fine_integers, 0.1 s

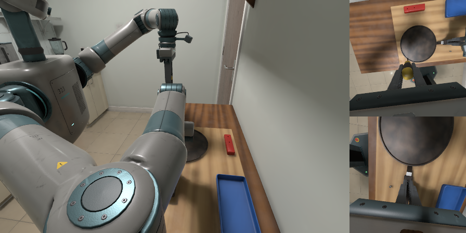R 496 -195 74, 0 0 -100, 96 -26 0, 8. L 510 80 265, 0 0 -100, -24 -97 0, 29. Base. Camera 455 -623 505, 9 87 -49, 99 -12 -2
49560,-19504,7381,-24951,-19052,28,783,50976,7973,26515,-31170,3733,46,2868,0,0,0

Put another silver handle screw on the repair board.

49376,-19501,7582,-24960,-19061,19,0,50964,7980,26545,-31169,3732,47,11,-8,-13,1
